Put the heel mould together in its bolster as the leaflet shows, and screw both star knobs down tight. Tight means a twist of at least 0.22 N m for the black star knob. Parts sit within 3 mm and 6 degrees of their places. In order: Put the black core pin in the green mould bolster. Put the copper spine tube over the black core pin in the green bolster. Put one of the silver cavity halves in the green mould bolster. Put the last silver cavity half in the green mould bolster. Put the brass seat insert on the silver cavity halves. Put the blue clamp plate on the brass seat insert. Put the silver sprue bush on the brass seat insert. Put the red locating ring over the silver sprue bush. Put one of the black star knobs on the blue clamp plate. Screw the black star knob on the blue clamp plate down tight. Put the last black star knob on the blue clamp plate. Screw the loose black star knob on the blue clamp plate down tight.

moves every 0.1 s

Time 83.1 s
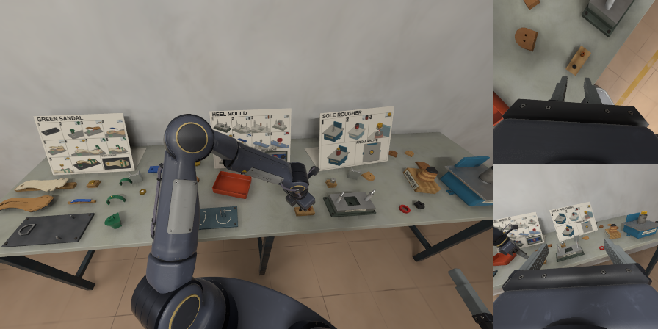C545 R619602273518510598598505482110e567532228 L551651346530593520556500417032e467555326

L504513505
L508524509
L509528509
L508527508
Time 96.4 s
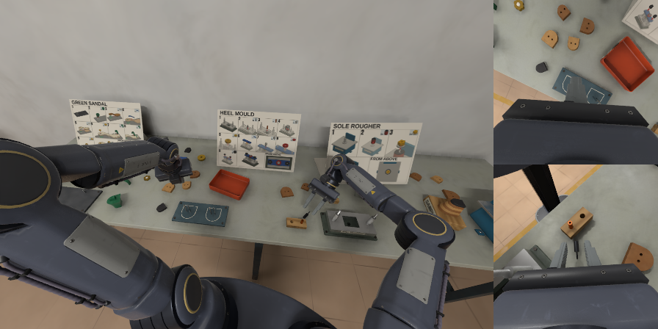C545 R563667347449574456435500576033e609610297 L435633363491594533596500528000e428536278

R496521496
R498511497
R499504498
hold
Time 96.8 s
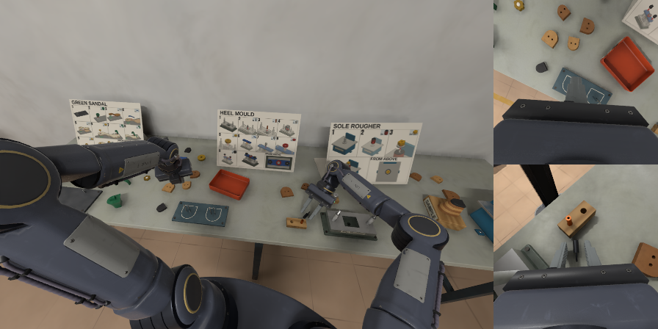C545 R562673346450574456434500575033e609613297 L435633363491594533596500528000e428536278

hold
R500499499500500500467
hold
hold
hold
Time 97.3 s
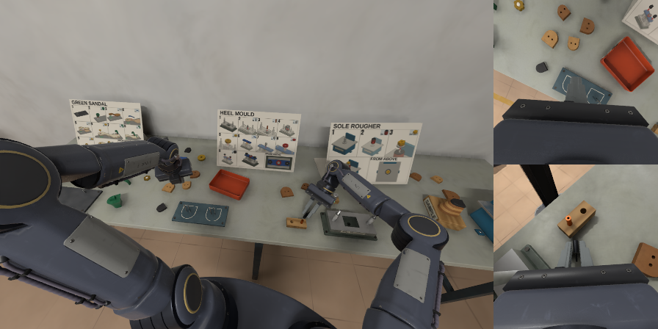C545 R562673346450574455434500575011e609613297 L435633363491594533596500528000e428536278

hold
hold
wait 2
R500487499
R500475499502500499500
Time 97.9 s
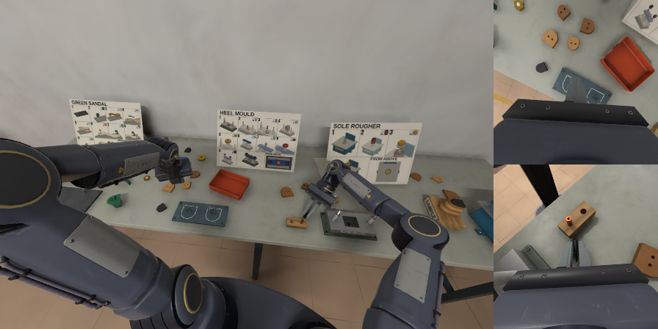C545 R562672346450574455434500575010e609612297 L435633363491594533596500528000e428536278

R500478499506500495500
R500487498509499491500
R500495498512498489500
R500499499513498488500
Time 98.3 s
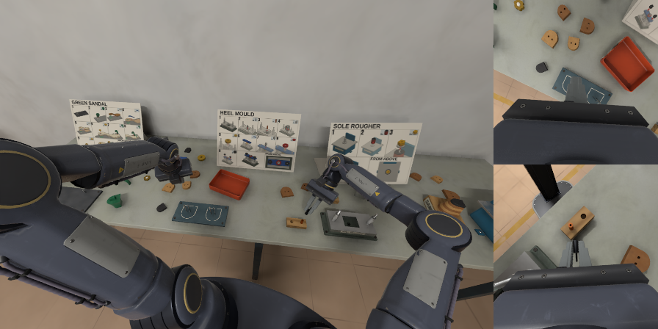C545 R562665346460584465433499574010e611602293 L435633363491594533596500528000e428536278

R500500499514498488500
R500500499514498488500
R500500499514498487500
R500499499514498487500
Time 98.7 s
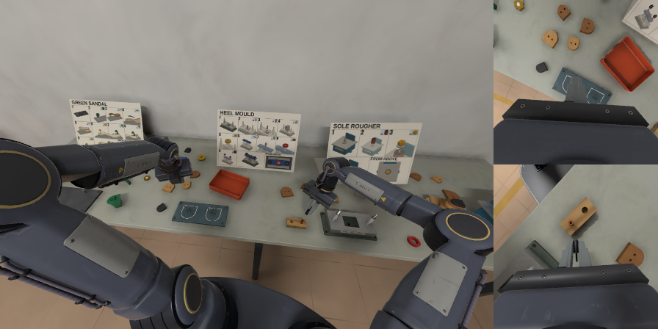C545 R562665346478596482430497572010e613593289 L435633363491594533596500528000e428536278

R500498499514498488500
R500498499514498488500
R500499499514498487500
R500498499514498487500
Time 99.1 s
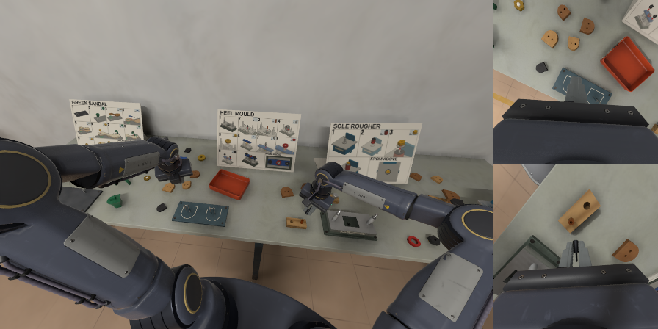C545 R562665346497600502427496569010e611584286 L435633363491594533596500528000e428536278

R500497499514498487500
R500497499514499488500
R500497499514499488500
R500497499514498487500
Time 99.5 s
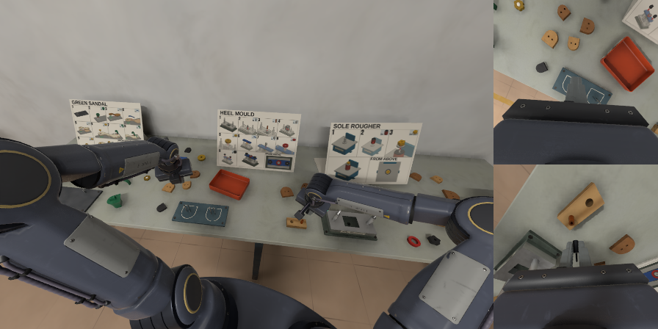C545 R562664346515596523425496566010e607575286 L435633363491594533596500528000e429536278

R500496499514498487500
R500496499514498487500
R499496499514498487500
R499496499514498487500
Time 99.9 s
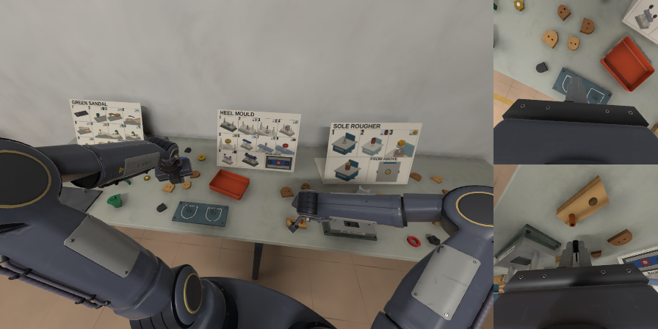C545 R562663346532585542422498563010e600571289 L435633363491594533596500528000e429536278

R500495498513498488500
R500496498513498488500e486506515
R499502498510499491500
R499510499507500494500
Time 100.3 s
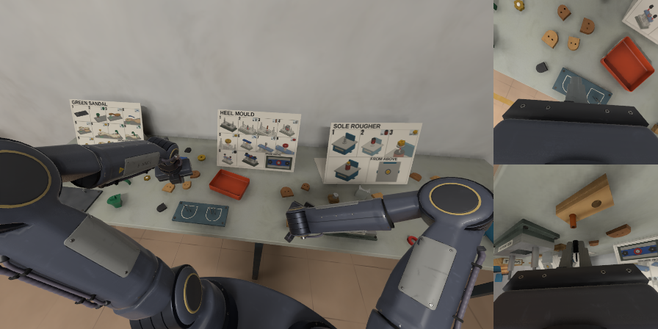C545 R562662345543570557421500561010e594572295 L435633363491594533596500528000e429536278

R500516499503500497500
R500519499
R500512499
hold
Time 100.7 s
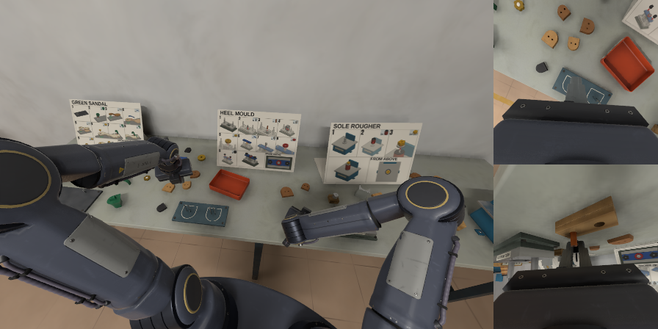C545 R561669345545567559421500561010e592578299 L435633363491594533596500528000e429536278

hold
R500502499
R501506499
R501507499
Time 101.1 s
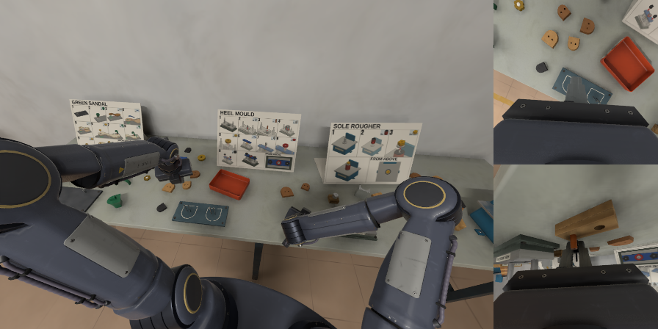C545 R561670345545567559421500561010e592579300 L435633363491594533596500528000e429536278

R501506499
R500503499
R500501499
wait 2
R500501498500500500522
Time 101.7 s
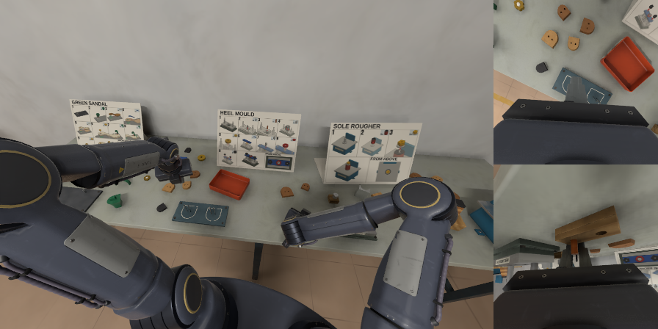C545 R562672346545567559421500561010e592580301 L435633363491594533596500528000e429536278

hold
hold
hold
hold
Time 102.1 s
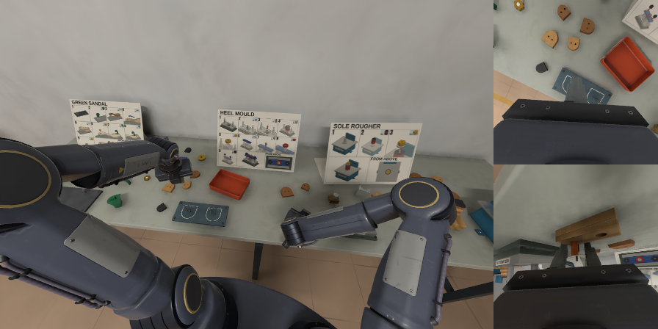C545 R562672345546567559421500561032e592580301 L435633363491594533596500528000e429536278

hold
hold
hold
hold
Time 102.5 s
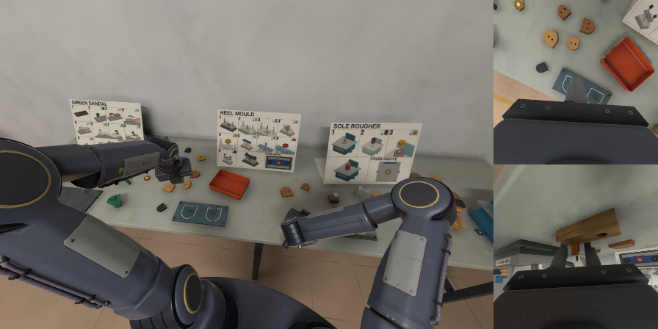C545 R562672345546567559421500561032e592580301 L435633363491594533596500528000e429536278

R500485499500500500495
R500471499e505480486
R500461499500501501500
R501461498499504502500
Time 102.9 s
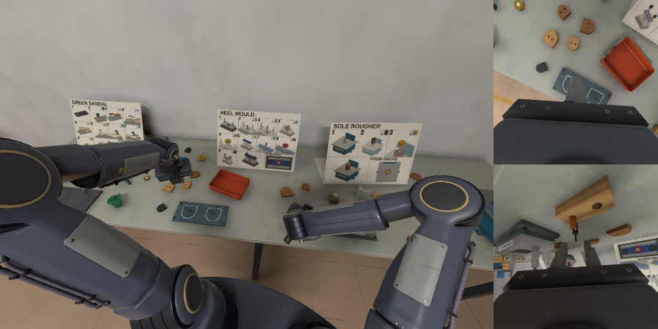C545 R562660345546567558421500562028e593573296 L435634363491594533596500528000e429536278

R501473498498509504500
R501489497498514505500
R502498496497517506500
R501500495497518507500
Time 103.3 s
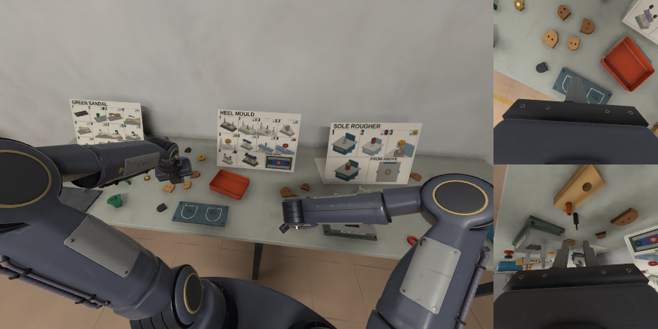C545 R562655344551573545436497577027e592568293 L435634363491594533596500528000e429536278

R501500495497518507500e500506505
R501500495497518507500
R501500496497517507500
R500500496497517507500
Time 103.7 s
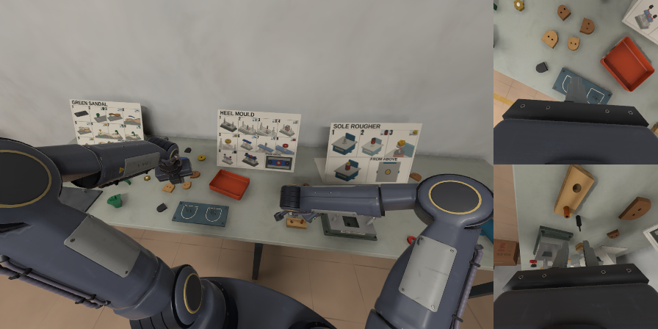C545 R562656343552581528459495591027e592570294 L435634363491594533596500528000e429536279

R500500495496518507500
R500500495496518507500
R500500495497518507500
R500499495497517506500
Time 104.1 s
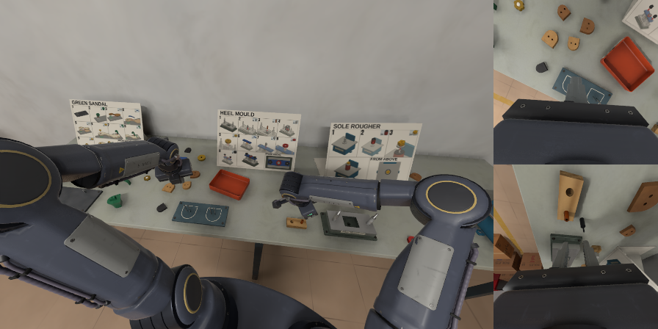C545 R562656341549587510485497599027e592571295 L435634363491594533596500528000e429536278

R500499496497517507500e504507502
R499500496498517507500e506508501
R499500496500517507500
R499499497502517507500
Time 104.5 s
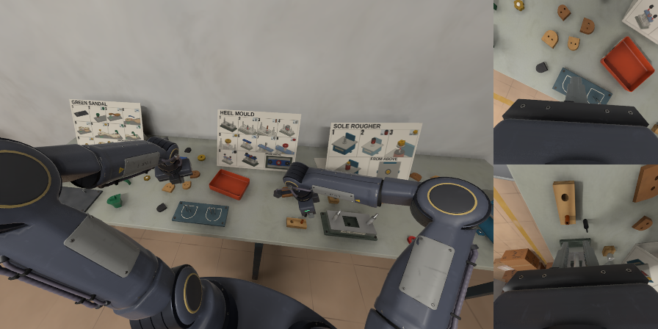C545 R561656340540592497511498599027e594574295 L435633363491594533596500528000e429536278

R499499497503518507500
R498499498503518506500
R498499498504517506500
R499499498504517507500
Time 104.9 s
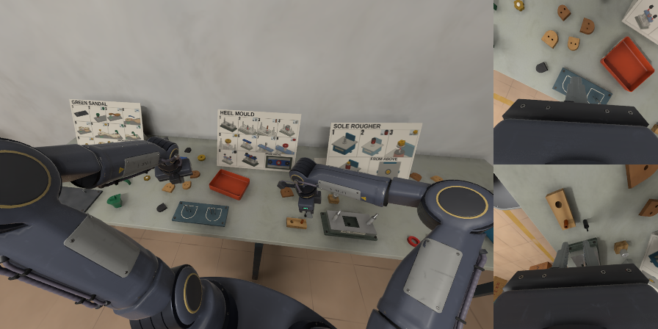C545 R561655339530595493536496593027e597573293 L435633363491594533596500528000e429536278

R499500498504517507500
R498499498504518507500
R498499498504518507500
R499499498504517507500
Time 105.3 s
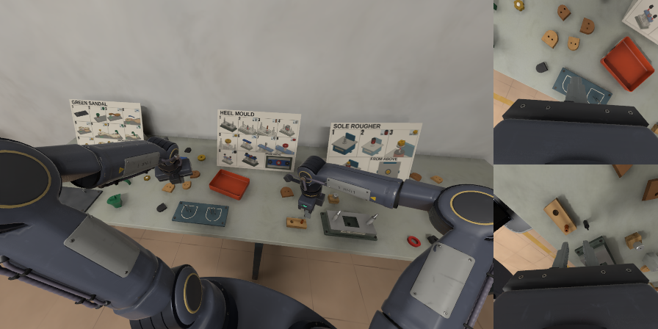C545 R560655339518598492560496580027e600573290 L435633363491594533596500528000e429536278

R499499499504517507500
R498499499504517507500e510502492
R498499499504518506500
R498499498504518506500
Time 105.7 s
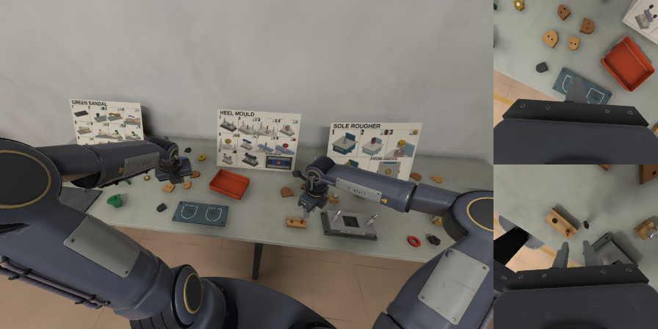C545 R559655339507600495579498561027e604573286 L435633363491594533596500528000e429536278

R498498499505517505500
R499498500506517504500
R500499500507517502500
R500499500507517501500
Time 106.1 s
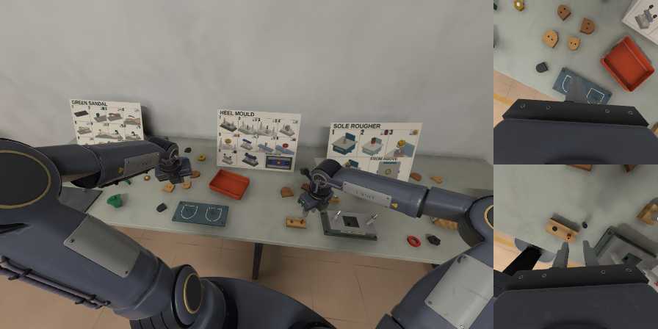C545 R559655339502600503592497539027e606570282 L435633363491594533596500528000e429536278

R500498500508518501500
R501498500508518501500
R501498500508517501500
R500498500508517501500
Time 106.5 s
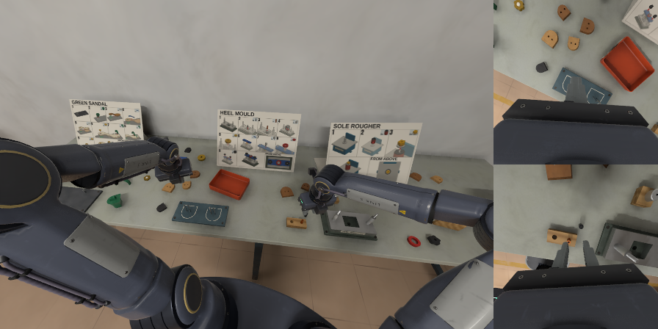C545 R559654339503599514599495514027e605565278 L435633363491594533596500528000e429536278

R501498500507517501500
R501498500507518501500e497493496
R501498501508518500500
R501498500508517500500
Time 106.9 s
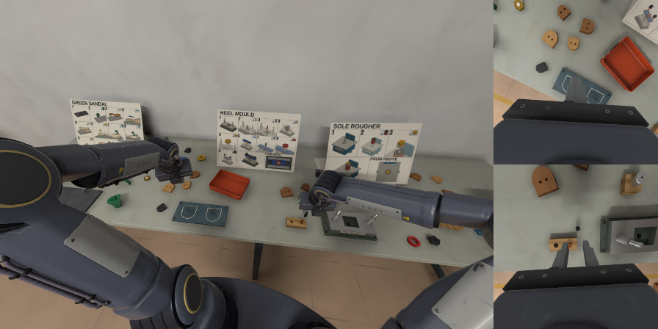C545 R559654340507597524599496487027e603562276 L435634363491594533596500528000e428536279

R501498500508517501500
R501498500507517501500
R501498500506514501500
R500499500505511500500
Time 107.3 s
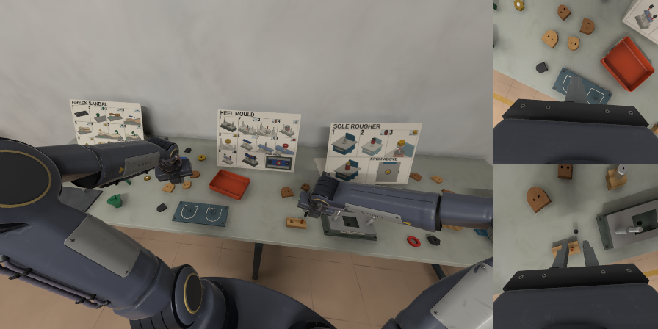C545 R560653340512594531594500465027e600558275 L435634363491594533596500528000e429536279

hold
R500499499
hold
L500499499
R501501499500500500505
R502508502
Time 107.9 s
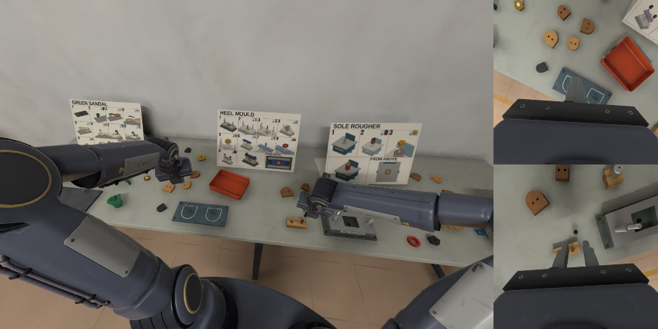C545 R560654340513594531593500462027e599557275 L435634363491594533596500528000e429536279

R503517505
R503522508
R504523508501500501500
R504522507
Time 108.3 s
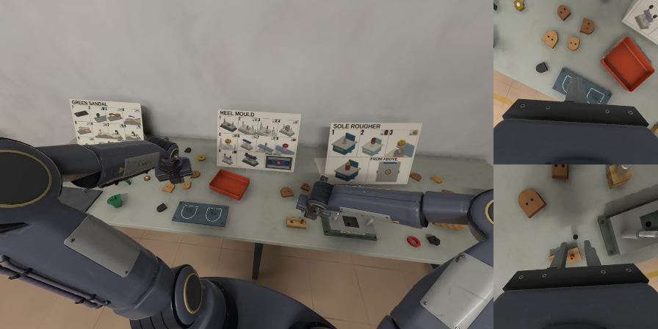C545 R561662344513594532593500462032e600562281 L435634363491594533596500528000e429536279

R503520506
R502518506
R502515505
R501508502
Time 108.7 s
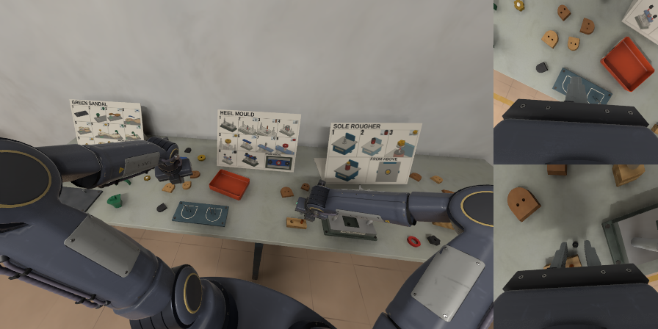C545 R562671346512594532593501462032e601568286 L435634363491594533596500528000e429536278

hold
R500499499
hold
R501500499500500500468
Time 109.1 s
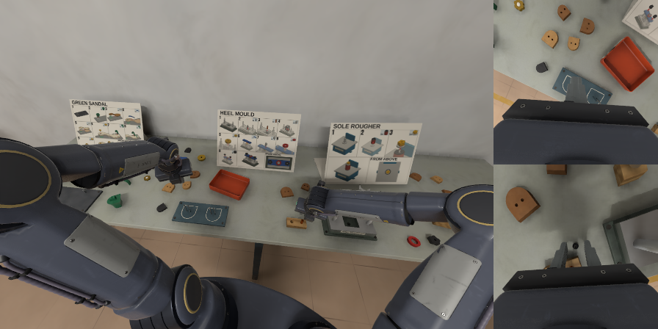C545 R562671347512594532593501462032e601568286 L435634363491594533596500528000e429536278

R500500499
hold
hold
hold
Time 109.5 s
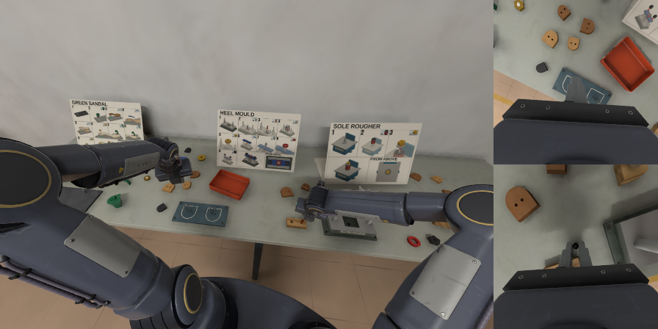C545 R562671347512594532593501462011e601568286 L435634363491594533596500528000e429536278

hold
hold
hold
R501486499e502496494
R502473497e503488485
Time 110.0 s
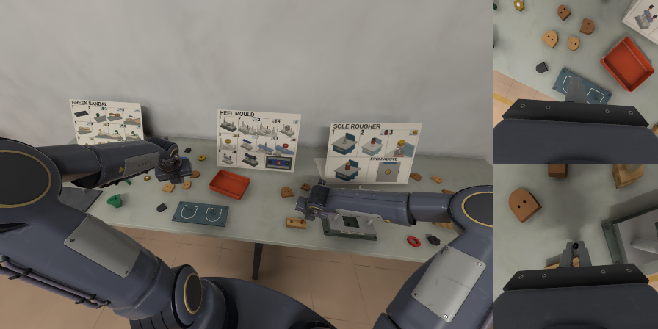C545 R563668347513594532593501462010e601567285 L435634363491594533596500528000e429536278

R508467489e505481475
R516467480
R524469472500499500500
R529474467
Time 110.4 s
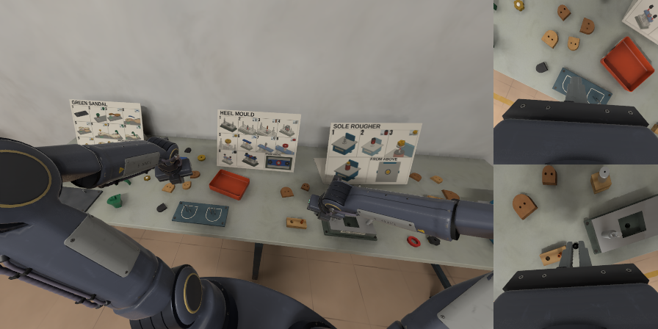C545 R570654337512594532593501463010e603557270 L435634363491594533596500528000e429536279

R530478467500498500500
R532481471
R536486481499499500500
R538492494499499500500
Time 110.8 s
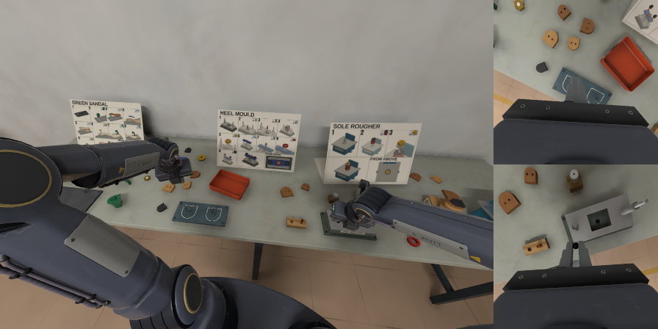C545 R585647328512594532594500465010e603549250 L435634363491594533596500528000e429536279

R542498507500498500500
R542504515
R536514516e520520508
R524522512
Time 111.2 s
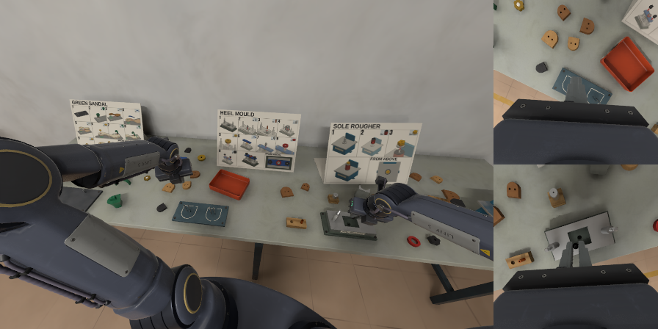C545 R600651333511594532594501466010e609554249 L435633363491594533596500528000e428536279

R512524505500499499500
R504523501
R499515499
hold
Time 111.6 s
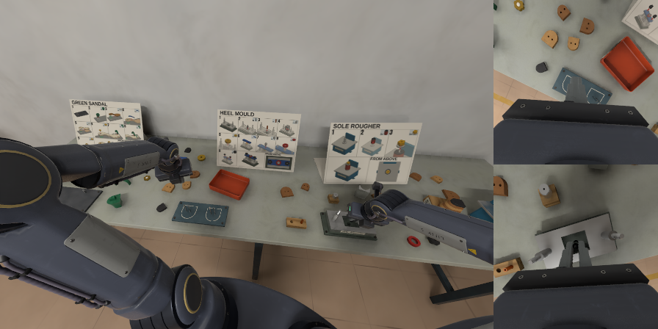C545 R602659334511594532594500467010e613559253 L435633363491594533596500528000e428536279

hold
hold
R500504500
R500509500
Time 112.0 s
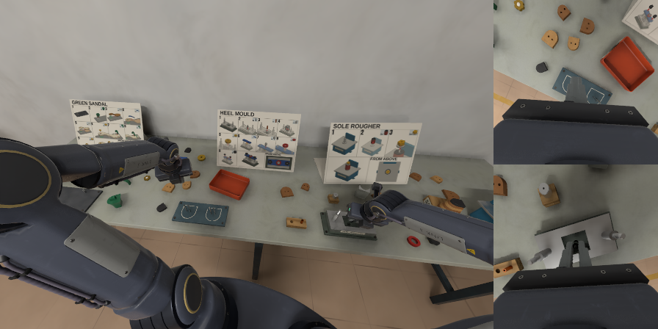C545 R602661334511594532594500467010e613559254 L435633363491594533596500528000e428536279

R500511500501500501500
R500510499
R500510499
R500508499
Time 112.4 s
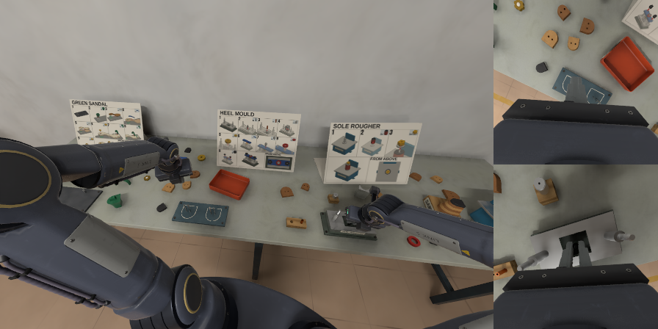C545 R602665335510594533594501467010e615562256 L435633363491594533596500528000e428536279

R500504499
hold
hold
R499503499
R499507499
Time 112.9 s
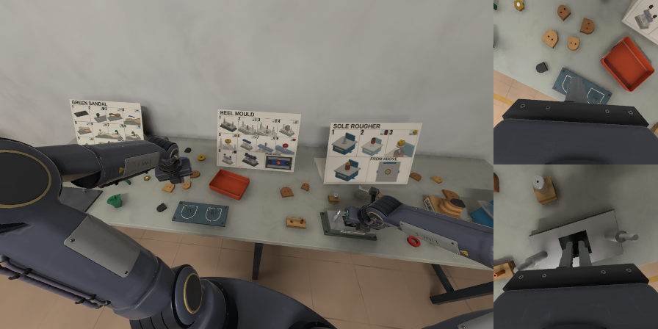C545 R603666334510594533594501467010e615563257 L435633363491594533596500528000e428536279

hold
R500501499
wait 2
R500499499500500500514
R500499499500500500511
hold
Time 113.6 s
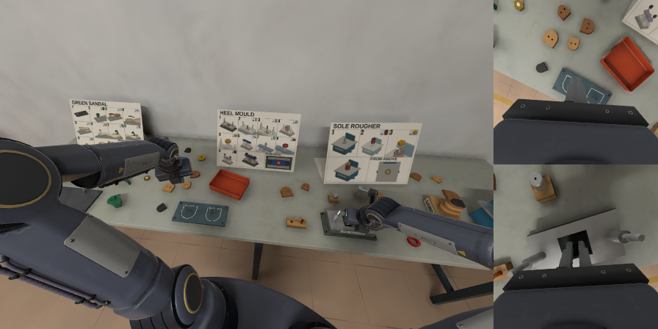C545 R603668334510594533594501467010e615563257 L435633363491594533596500528000e428536279

hold
hold
hold
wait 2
R499486500 L513502496500503500527
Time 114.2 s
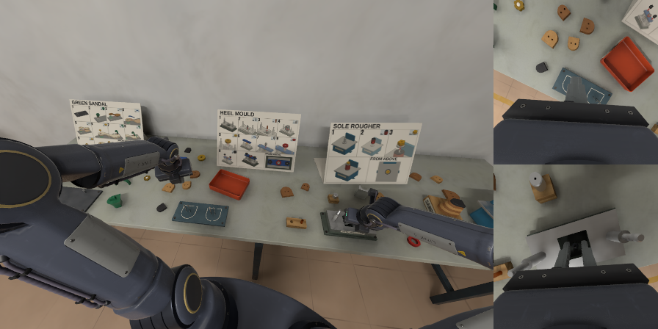C545 R603668334510594533594501467021e615563257 L435633363491594533596500528000e428536279

R501471498500501500500 L528505492500506500500
R510464491500503500500 L541507489500509500500
R520467483500506500500 L550508487500511500500
R531473475500509500500 L554509486500513500500
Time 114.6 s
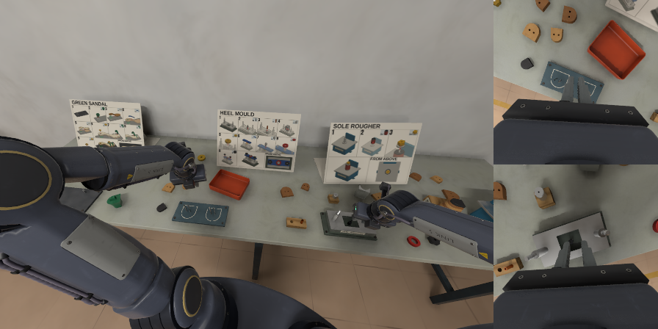C545 R607655331512594532593501463021e611556248 L451636359495594534599500516015e429536280

R539480469500512500500 L554510486500513500500
R542483466500513500500 L553510486500512500500
R542484465500513500500 L554510487500512500500
R542484465499513499500 L553510487500512499500
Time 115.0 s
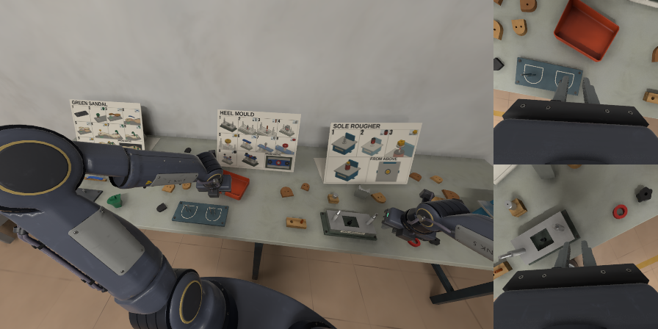C545 R624647317517594530584501446021e605549235 L474641353500594534600501497027e431537289

R543483465499513499500 L553509486500512499500
R542483466500512500500 L553509486500512499500
R542484465500512500500e490494484 L553509486500513500500
R543483464500513500500e492496487 L554510486500513500500
